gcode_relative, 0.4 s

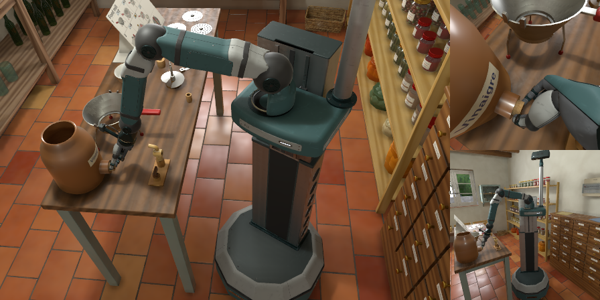R 351 -507 67, 71 -10 -70, -66 -42 -62, 15, tips 16 26 124, 15 67 125, 7 45 63. Base. Camera 829 413 1186, -52 -41 -75, -57 82 -5

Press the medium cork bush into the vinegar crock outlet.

G91 G1 X7.1 Y-10.9 Z-0.8 A0.1 B0.0 C0.1 S0.1
M100 (thumb) 1.5 15.9 -9.1
M100 (index) 3.4 -16.1 -9.8
